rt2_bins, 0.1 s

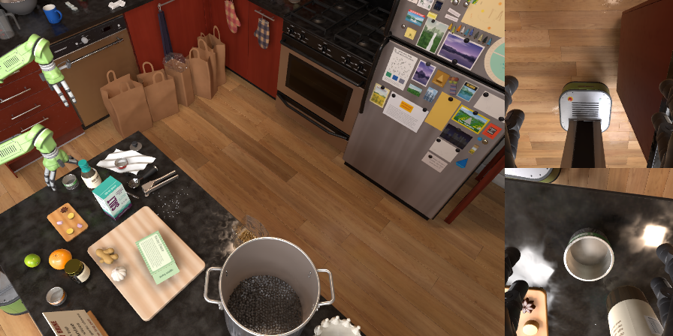R 443 -320 69, 0 0 -100, 98 18 0, 126, tips 19 -72 147, 18 71 147, -18 72 147, -18 -72 147. L 635 -17 221, 0 0 -100, 0 -100 0, 126, tips 18 74 147, 18 -74 147, -18 -74 147, -18 74 147. Base. Camera 396 -1518 1324, 43 43 -79, 73 -68 2

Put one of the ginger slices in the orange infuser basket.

0 127 127 142 128 128 128 41 128 130 128 128 126 128 128 125 128 128 131 128 128 128 128 128 128 128 0 128 128 128 128 128 128 128 128 128 128 128 128 128 128 128
